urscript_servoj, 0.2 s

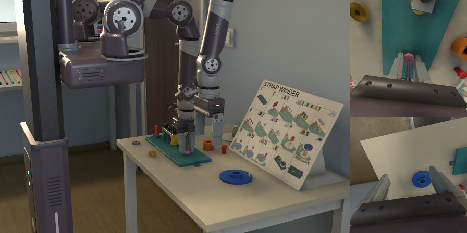R joints 17 38 35 118 -1 -11 -16, 295 -259 171, 0 0 -100, 0 100 0, 94. L joints -28 85 0 97 7 -2 -69, 363 27 23, 0 1 -100, 100 0 0, 26. Torso joints 836. Base. Camera -362 -1446 629, 40 87 -28, 91 -42 0
servoj([0.2890, 0.6559, 0.6114, 2.0586, -0.0110, -0.1839, -0.2780]) # right
rq_move(0) # right
servoj([-0.4932, 1.4891, -0.0049, 1.6977, 0.1174, -0.0356, -1.1980]) # left
rq_move(184) # left
set_torso([0.836])
set_base([0.000, 0.000, 0.0000])

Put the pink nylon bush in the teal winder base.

servoj([-0.4943, 1.5097, -0.0033, 1.6766, 0.1162, -0.0396, -1.1953]) # left
rq_move(211) # left
